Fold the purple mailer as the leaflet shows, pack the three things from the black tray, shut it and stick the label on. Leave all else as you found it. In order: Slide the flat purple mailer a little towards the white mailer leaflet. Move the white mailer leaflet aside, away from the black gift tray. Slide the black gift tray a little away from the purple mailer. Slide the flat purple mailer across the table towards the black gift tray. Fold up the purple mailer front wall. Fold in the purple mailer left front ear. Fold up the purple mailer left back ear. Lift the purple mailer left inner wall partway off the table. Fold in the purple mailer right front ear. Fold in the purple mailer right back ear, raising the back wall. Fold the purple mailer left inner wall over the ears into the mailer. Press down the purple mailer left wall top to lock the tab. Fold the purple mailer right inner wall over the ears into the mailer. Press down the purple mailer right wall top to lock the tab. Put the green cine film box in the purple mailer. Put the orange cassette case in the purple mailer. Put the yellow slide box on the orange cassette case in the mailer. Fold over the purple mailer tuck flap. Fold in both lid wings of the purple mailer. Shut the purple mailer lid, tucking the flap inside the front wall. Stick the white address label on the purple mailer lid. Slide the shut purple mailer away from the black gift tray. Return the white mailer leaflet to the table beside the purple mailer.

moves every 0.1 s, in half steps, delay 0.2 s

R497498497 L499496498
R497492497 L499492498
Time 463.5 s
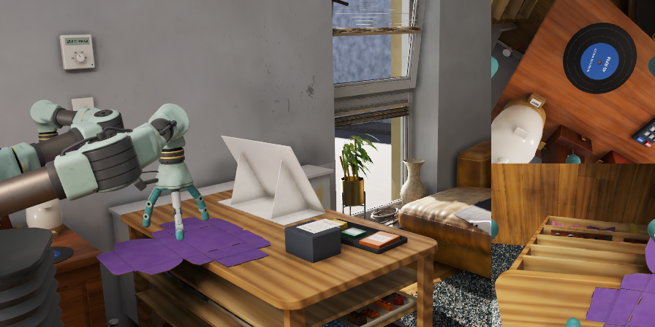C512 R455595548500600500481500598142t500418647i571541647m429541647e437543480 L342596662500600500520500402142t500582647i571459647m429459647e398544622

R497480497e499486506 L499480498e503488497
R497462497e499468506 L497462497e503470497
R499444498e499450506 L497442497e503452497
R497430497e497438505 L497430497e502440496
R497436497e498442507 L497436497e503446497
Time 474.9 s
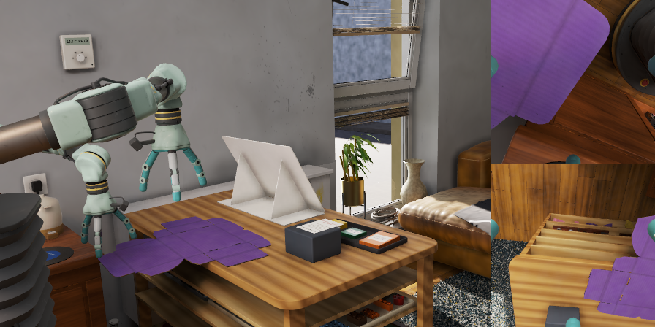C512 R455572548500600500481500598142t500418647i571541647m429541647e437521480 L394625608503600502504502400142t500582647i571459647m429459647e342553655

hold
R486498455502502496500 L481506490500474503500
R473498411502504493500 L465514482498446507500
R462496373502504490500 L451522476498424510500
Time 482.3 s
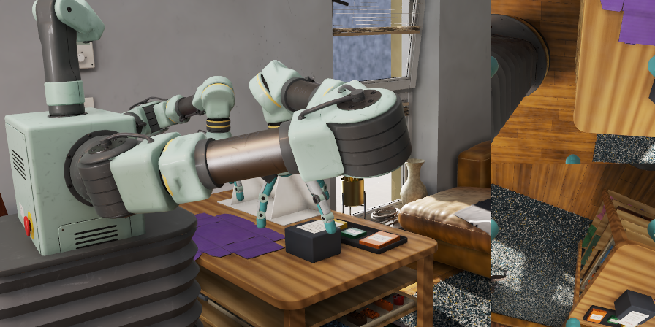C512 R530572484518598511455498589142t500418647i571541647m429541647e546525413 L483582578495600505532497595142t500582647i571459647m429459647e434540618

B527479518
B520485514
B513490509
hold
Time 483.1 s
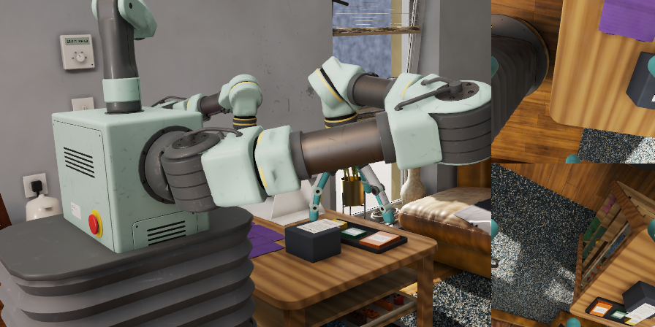C512 R548572490517598512448498585142t500418647i571541647m429541647e568525420 L494582581494600505524497597142t500582647i571459647m429459647e441540616

L505498496500500500500 B501479530
B500474537
B501470544
B501467549
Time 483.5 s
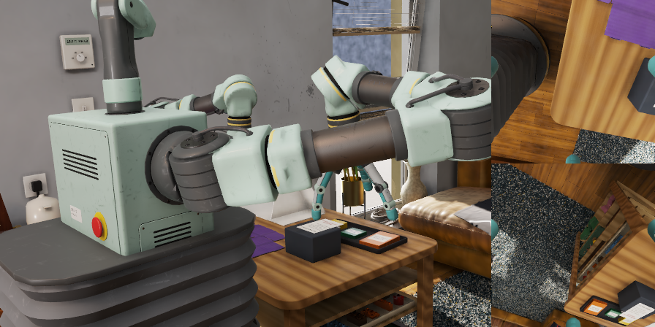C512 R552572493516598513442498582142t500418647i571541647m429541647e578525425 L491582579494600504517497598142t500582647i571459647m429459647e435540609

B501463555
B501459560
B502456566
B503453570
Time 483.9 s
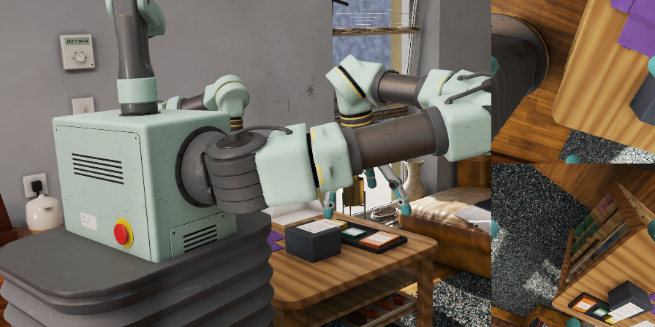C512 R557572497514598515432498574142t500418647i571541647m429541647e590525432 L486582575494600504505497600142t500582647i571459647m429459647e427540599

B503450574
B503447578
B503445581
B504443584
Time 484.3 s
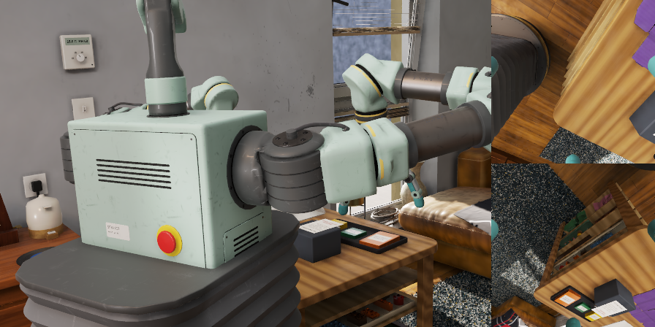C512 R565572507510598518417498556142t500418647i571541647m429541647e614525454 L478582567493600502482497598142t500582647i571459647m429459647e414540574

B504442585
B504441587
B504441588
B504440589
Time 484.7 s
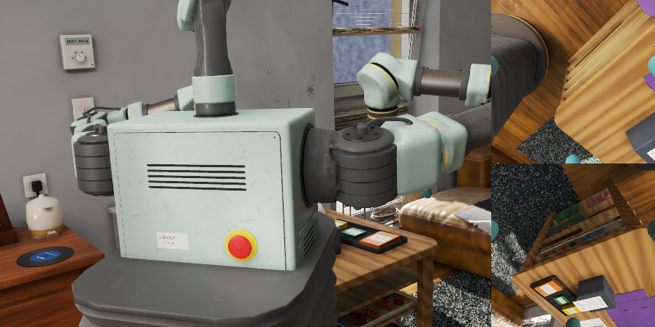C512 R570572517506598520407498538142t500418647i571541647m429541647e627525472 L472582557493600501461497592142t500582647i571459647m429459647e409540554

B504440588
B504441588
B504442586
B504443585
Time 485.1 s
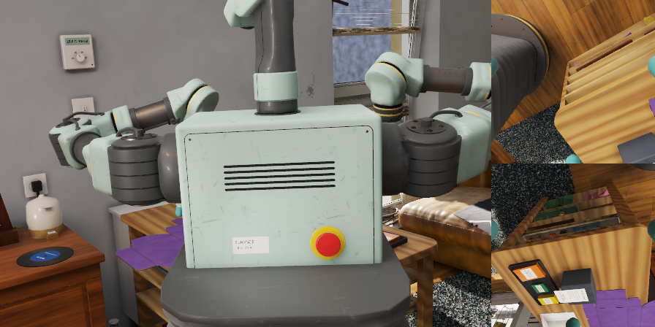C512 R573572532500598521400498510142t500418647i571541647m429541647e641525510 L468582543493600499437497577142t500582647i571459647m429459647e408540518

B504444582
B503446579
B503449575
B502452572
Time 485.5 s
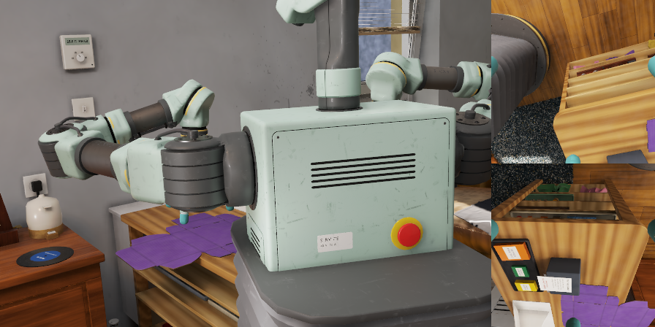C512 R572572546495598520401498485142t500418647i571541647m429541647e644525540 L468582531494600497420497560142t500582647i571459647m429459647e416540493

B502455568
B502458563
B502461557
B501465551
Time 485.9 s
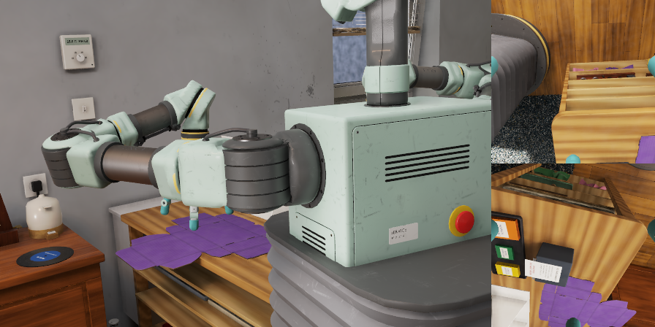C512 R569572556491598519406498465142t500418647i571541647m429541647e641525564 L470582520494600496409497542142t500582647i571459647m429459647e426540473

B501469546
B501473540
B500477533
B500482526
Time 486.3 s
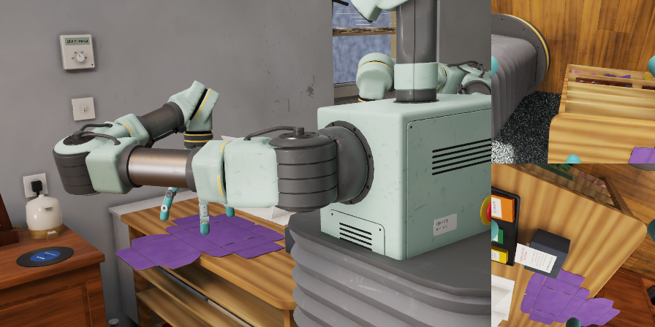C512 R566572563489598517412498453142t500418647i571541647m429541647e637525577 L473582514495600495405497530142t500582647i571459647m429459647e434540463

B500487519
B500492512
B500496506
B500496502
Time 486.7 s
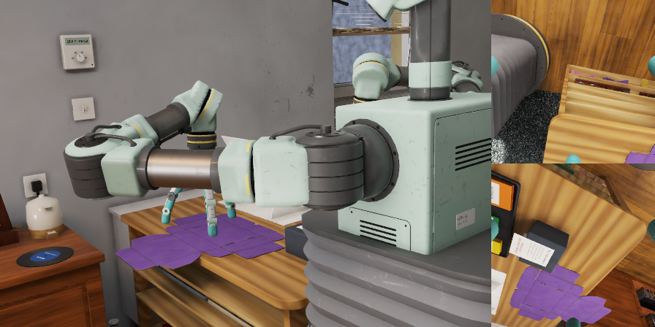C512 R564572566487598517416498446142t500418647i571541647m429541647e633525587 L475582510495600494403497522142t500582647i571459647m429459647e440540456

B500491500
B500483500
B500475500
L509496505 B500467500
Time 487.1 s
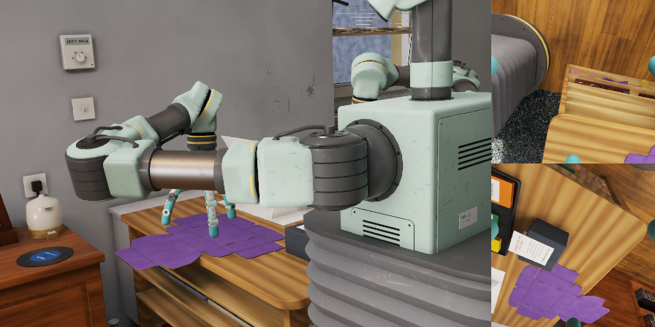C512 R564572567488598517416499445142t500418647i571541647m429541647e635525590 L475582511496600495402497521142t500582647i571459647m429459647e443540458

B500460500
B500454500
B500449500
B500444501
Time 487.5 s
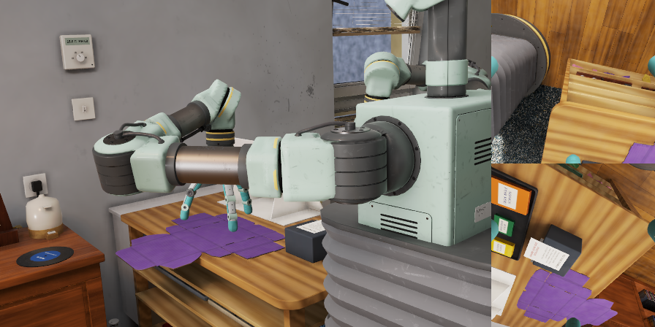C512 R574572575487598517416498446142t500418647i571541647m429541647e644525597 L486582518496600495402497521142t500582647i571459647m429459647e452540465

B501438502
B500432500
B499430499
R529512525 B499428500
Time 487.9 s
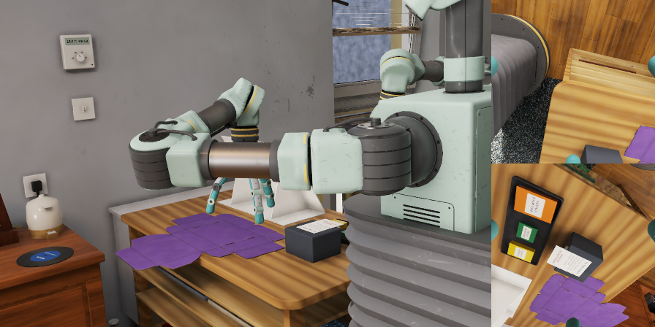C512 R590570588489598518417500445142t500418647i571541647m429541647e672526614 L502582531497600496402498520142t500582647i571459647m429459647e476539486

B500427500
B501428501
B501430501
B500431501
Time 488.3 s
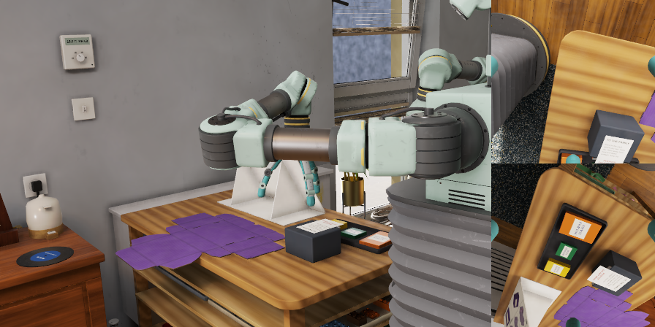C512 R620572611487598516416498446142t500418647i571541647m429541647e696527633 L531581554495600494402496521142t500582647i571459647m429459647e500539506

B500431500
B500432500
B500435501
B500434502
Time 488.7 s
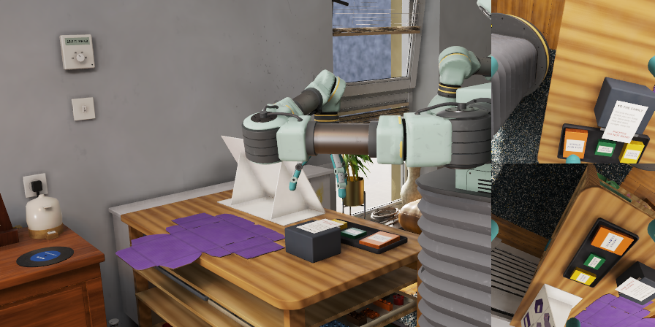C512 R637571625487598517416499445142t500418647i571541647m429541647e713527647 L549582568496600495402497521142t500582647i571459647m429459647e517539519

B499441500
B500450500
B500459500
B500465500
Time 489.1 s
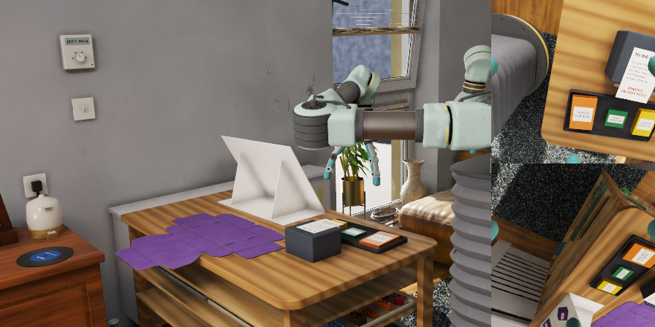C512 R661572643486598516417497445142t500418647i571541647m429541647e728525665 L572581586495600494402496520142t500582647i571459647m429459647e537541530

B500471500
B500477500
B500484500
B500492500
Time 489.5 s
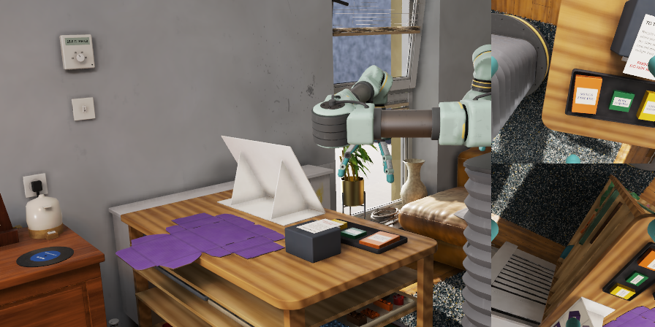C512 R671572653487598516417498445142t500418647i571541647m429541647e740525674 L582582595496600494402497520142t500582647i571459647m429459647e549541540

B500497502
B500496507
B500490515
B500484523
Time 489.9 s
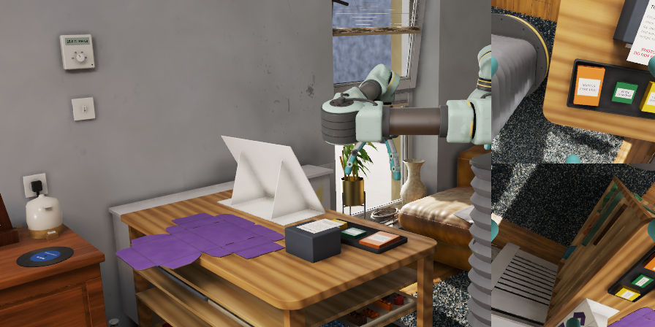C512 R674572655487598516417498445142t500418647i571541647m429541647e743525678 L586582597496600494402497520142t500582647i571459647m429459647e553541542

B501479530
B501474537
B501469543
B501465550
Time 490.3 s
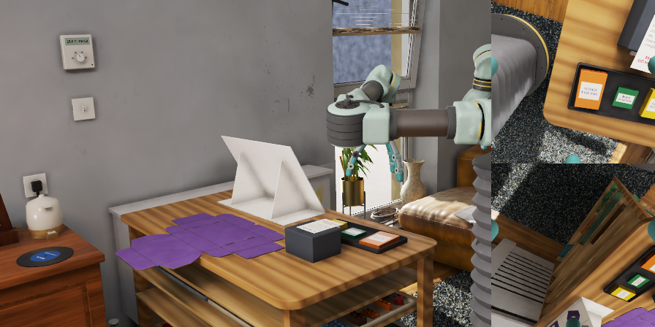C512 R672571658486598516421498439142t500418647i571541647m429541647e739525687 L588581594496600494401497513142t500582647i571459647m429459647e560541537

B502461556
B502458562
B502454567
B502450572
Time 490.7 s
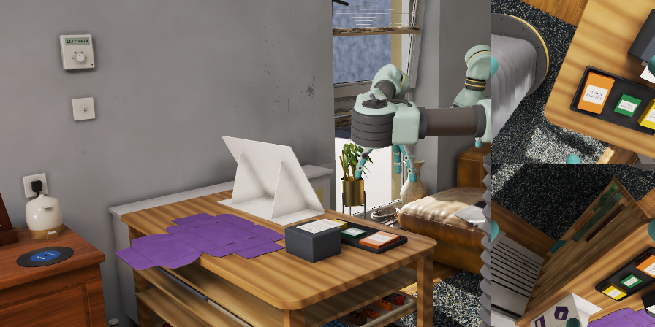C512 R666571664484598513431498428142t500418647i571541647m429541647e727525704 L593582589497600494400497498142t500582647i571459647m429459647e575541527

B503447576
B504445580
B504443583
B504441585
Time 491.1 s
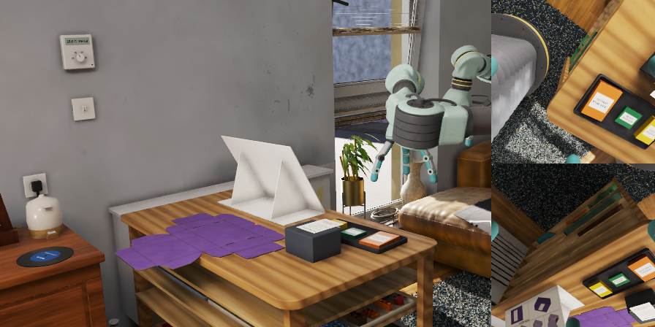C512 R659571670482598510445498416142t500418647i571541647m429541647e714525718 L600581583498600493402497480142t500582647i571459647m429459647e591541520

B504440586
B504440587
B504439588
B504439588
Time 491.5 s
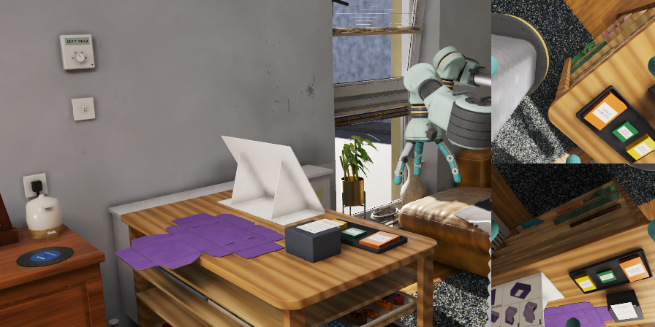C512 R645572677480598505470498405142t500418647i571541647m429541647e681525740 L613581577500600493411497454142t500582647i571459647m429459647e625541513

B504440587
B504442585
B504443583
B504445580
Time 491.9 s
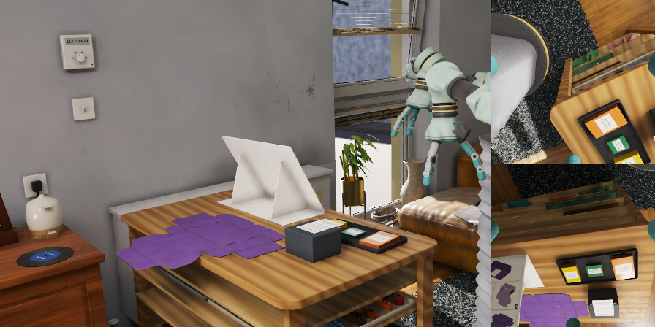C512 R632572680479598499495498400142t500418647i571541647m429541647e651525749 L626581575502600493426497433142t500582647i571459647m429459647e653541516

B504447577
B503450572
B502453568
B502457562
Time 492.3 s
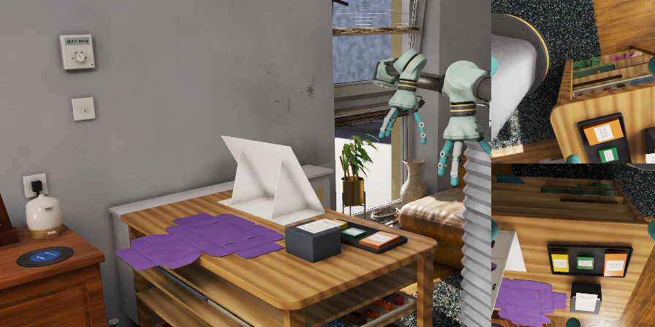C512 R619572679480598494518498402142t500418647i571541647m429541647e622525751 L637581575503600494443497418142t500582647i571459647m429459647e677541524

B502460557
B501465551
B501469545
B501474537
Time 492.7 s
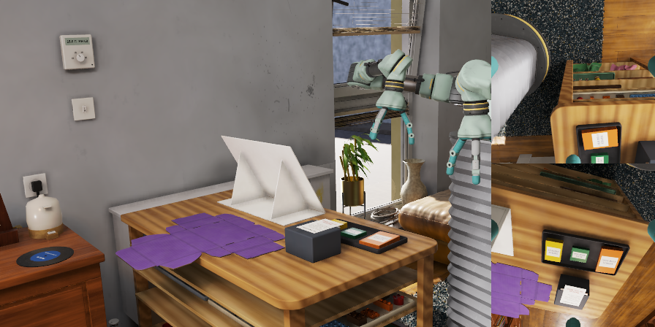C512 R609572677481598491535498406142t500418647i571541647m429541647e601525748 L646581578504600494458497409142t500582647i571459647m429459647e693541534

B500479530
B500484523
B500489516
B500494508
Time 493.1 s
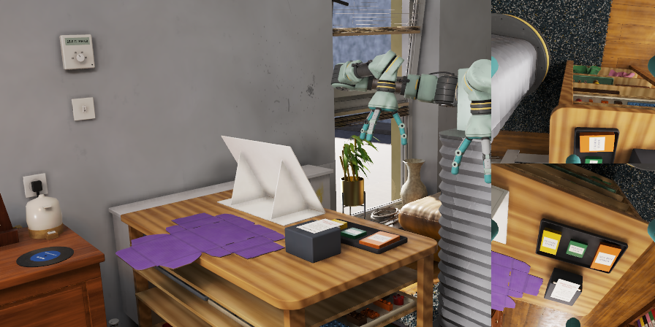C512 R604572675482598489544498410142t500418647i571541647m429541647e592525746 L650581580505600495467497406142t500582647i571459647m429459647e700541539

hold
hold
hold
hold
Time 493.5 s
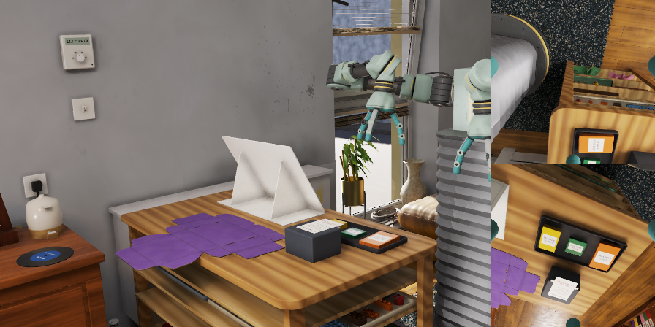C512 R603572674482598489547498412142t500418647i571541647m429541647e588525745 L652581580505600495470497405142t500582647i571459647m429459647e703541541

hold
R502500499498496501500t500501500i499500500m501500500 L504504505503500503500t500499500i499501500m501500500
R497496484490472500500t500509500i492496500m508496500 L517524512522506518500t500491500i492505500m508505500
R493492467482446500500t500512500i490494500m510494500 L532546520545510535500t500488500i490506500m510506500
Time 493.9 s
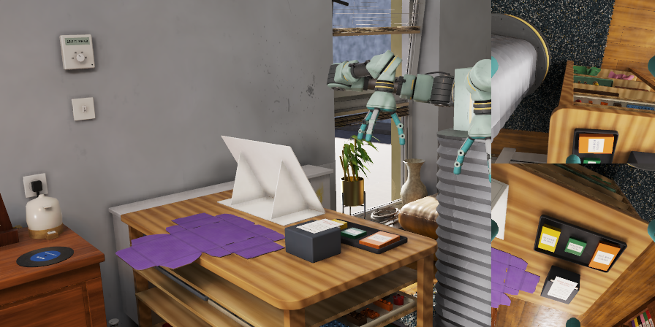C512 R603572674482598489547498412142t500418647i571541647m429541647e588525745 L652581580505600495470497405142t500582647i571459647m429459647e703541541

R489488455474426500500t500511500i491494500m509494500 L546560524561514548500t500489500i490505500m510506500e657628479
R489486449473418502500t500508499i491495499m509495499 L550564529566514554500t500492500i491505500m509505500e689612489
R488484448470416501500t500506500i491495500m509495500 L546556527561512551500t500494500i490505500m510505500e682582503
R485484445468412503500t500505500i491495500m509495500 L537548526551510543500t500495500i491506500m510505500
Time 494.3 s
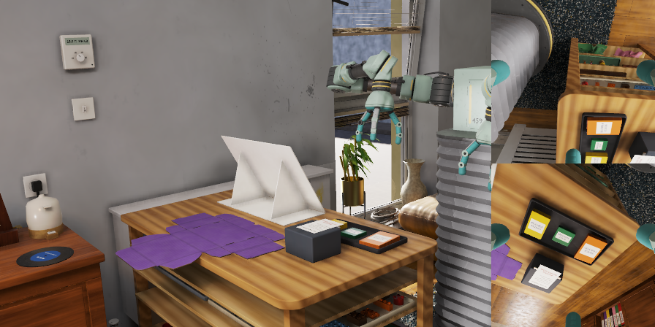C512 R602570668488596475570490429123t500431647i560535647m440535647e589529749 L656588584487597519463513408123t500569647i560465647m440465647e723558538

R482486444467410501500t500506500i490494500m510494500 L524532519536506530500t500495500i491506500m509506500
R478486443467406501500t500507500i490494500m510494500 L512520511520502517500t500493500i490506500m509506500
R478486443467406501500t500508500i490494500m510494500 Lt500492500i490505500m510506500
R480486441466406502500t500508500i490494500m510494500 L500504503503500503500t500492500i490505500m510506500
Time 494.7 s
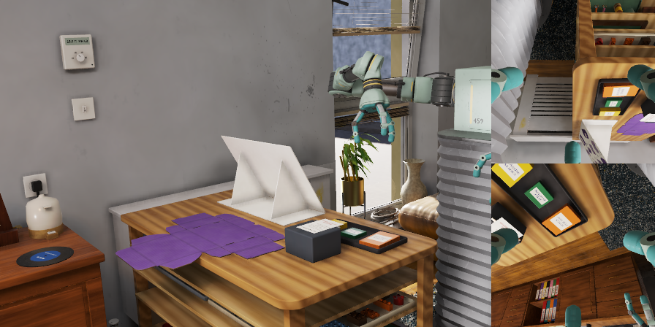C512 R600567659504590457595482473100t500438647i548528647m452528647e589534751 L661595588469584545454528416101t500562647i549472647m451472647e744566540

R483486439466406502500t500508500i490494500m510494500 Lt500492500i490506500m510506500
R483486439466406502500t500508500i490494500m510494500 Lt500492500i490506500m511506500
R487486446470418501500t500508500i489494500m511494500 Lt500492500i490506500m510505500
R490490459476436502500t500511500i489494500m511494500 Lt500489500i495503500m505503500
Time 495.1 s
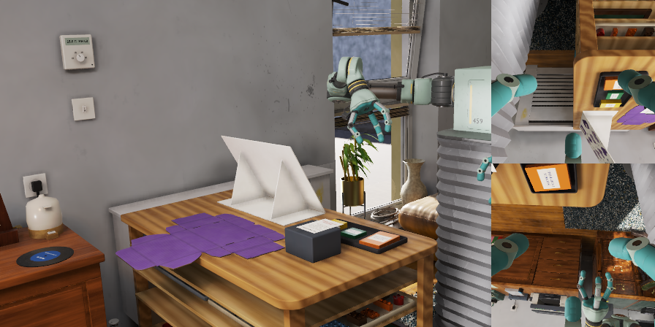C512 R597564649529582450595483527075t500448647i537521647m463521647e586538743 L661596589467582547453529416076t500552647i537479647m463479647e745566540

R495494475486460501500t500512500i489494500m511494500 Lt500488500i496502500m504502500
Rt500512500i495497500m505497500 Lt500488500
Rt500512500i496497500m504497500 Lt500492498i488507496m512507496
R501500502498498501500t500509500i499499500m501499500 Lt500496500i499501500m501500500
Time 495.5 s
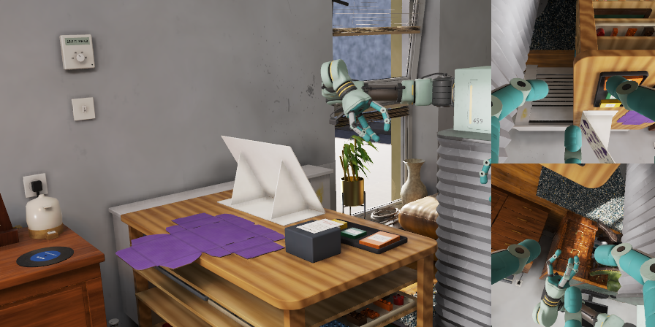C512 R596563642545576453580488558051t500459647i526515647m474515647e585539736 L661596589467582547453529416058t500541647i530483647m470483647e745566540

Rt500508497i488493495m512493495 Lm498499500
Rt500504500i499500500m501500500
Rt500507498i492496497m508496497
Rt500514495i485492492m515492492
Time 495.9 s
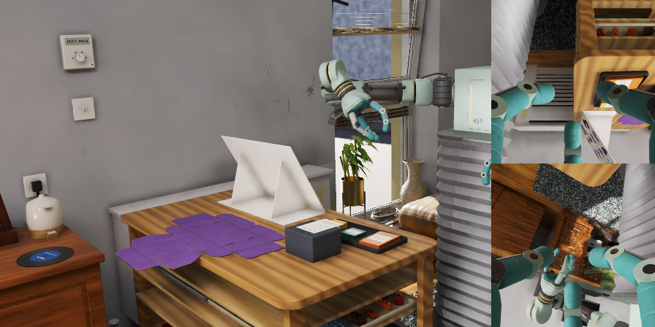C512 R596562642546576454578489561029t500473645i518510645m482510645e584539734 L661596589467582547453529416048t500533647i527485647m473484646e745566540

R501504502t500501500i499500500m501500500 L501504502
R503506503t500495502i509505503m491505503
Rt500492504
hold
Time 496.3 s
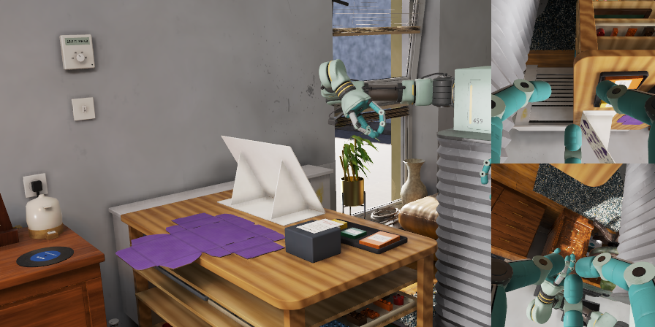C512 R596562642546576454578489561010t500483643i509506641m491506641e584539734 L661596589467582547453529416050t500533647i528484647m472483646e745566540

R501502502
R501502502 L501502502
hold
hold
B501495500
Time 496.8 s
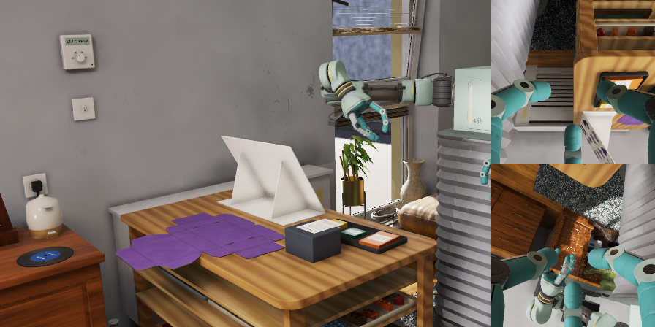C512 R596563642546576454578489561034t500475647i522513646m478513646e584539735 L661596589467582547453529416050t500533647i528484647m471483646e745567540

B502488501
B504479501
B505471502
B507462502
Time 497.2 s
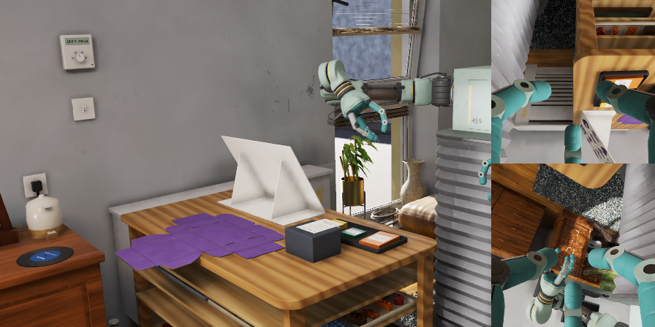C512 R593563644546576454578489561035t500475647i522513646m478513646e581539738 L659596591466582547454529416050t500533647i528484647m471483646e742567543

B508455503
B509449503
B510444503
B511438503
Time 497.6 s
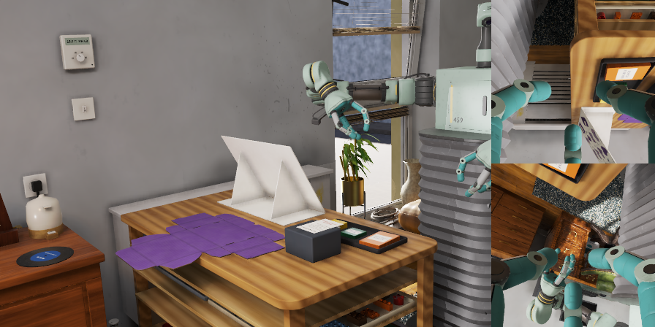C512 R580563657547576455578489562035t500475647i522513646m478513646e568539750 L646596604466582547454529416050t500533647i528484647m471483646e731567557

B512434504
B512431504
B513429504
B513427504
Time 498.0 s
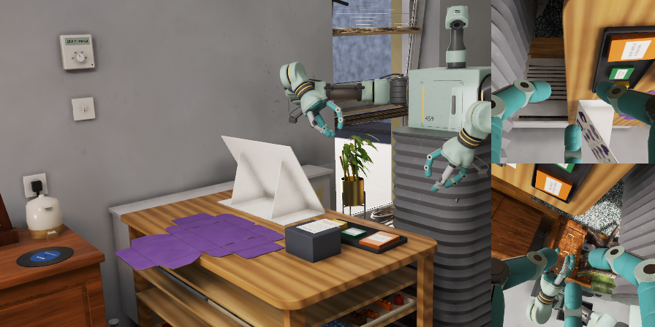C512 R562563675547576455577489563035t500475647i522513646m478513646e549539768 L628596624466582546455529415050t500533647i528484647m471483646e713567577

B513427505
B513428504
B512430504
B512432504
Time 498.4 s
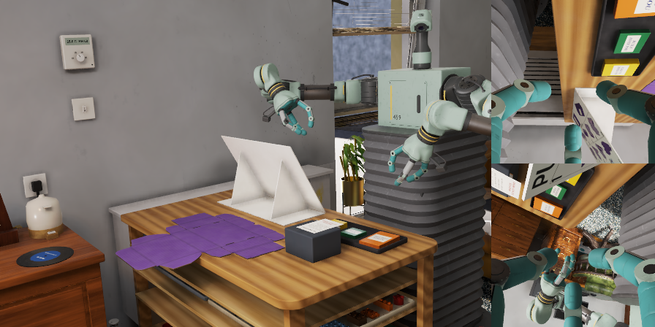C512 R541563696548576456576489564035t500475647i522513646m478513646e527539788 L608596645465582546456529415050t500533647i528484647m471483646e694567600

B511436504
B511441503
B509447503
B508453503
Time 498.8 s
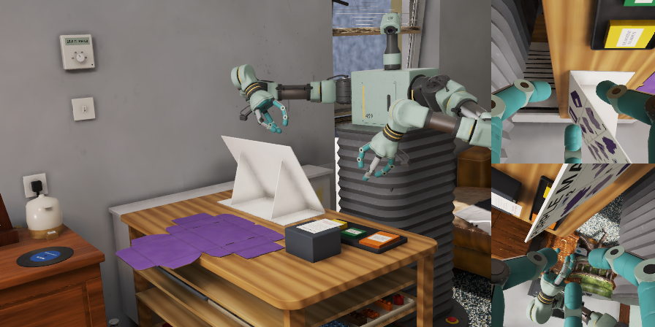C512 R524563713548576456576489565035t500475647i522513646m478513646e511539802 L591596662465582545457529414050t500533647i528484647m471483646e680567615

B507460502
B506468502
B504476501
B503484501
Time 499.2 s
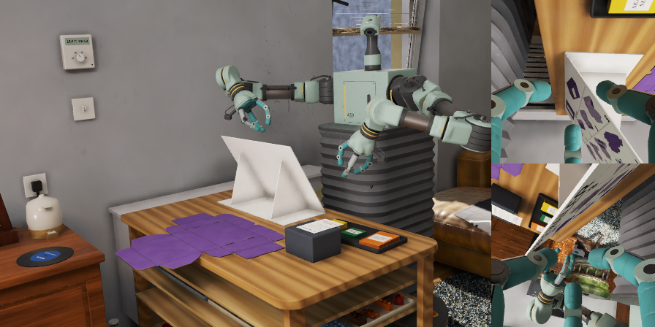C512 R509563726549576456575489565035t500475647i522513646m478513646e494539818 L577596677465582545458529414050t500533647i528484647m471483646e665566632

hold
hold
hold
hold
